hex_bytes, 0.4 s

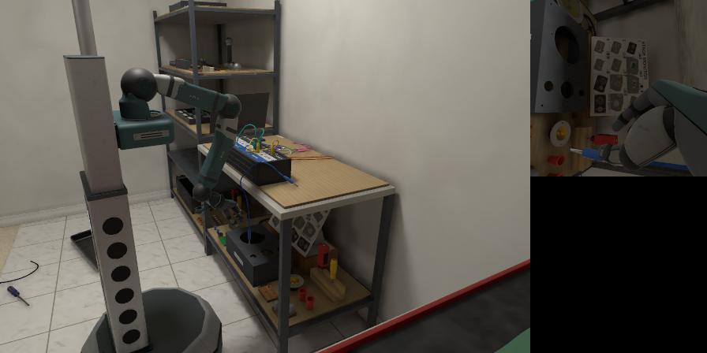R -112 727 1368, 52 84 -17, 38 -5 92, 12, tips 15 28 124, 15 66 125, 6 44 74. Base. Camera 1339, 0 35 94, 100 0 0

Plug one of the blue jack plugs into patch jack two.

7697E6A318757DD8D9DE6800800800800800800800800800800800800
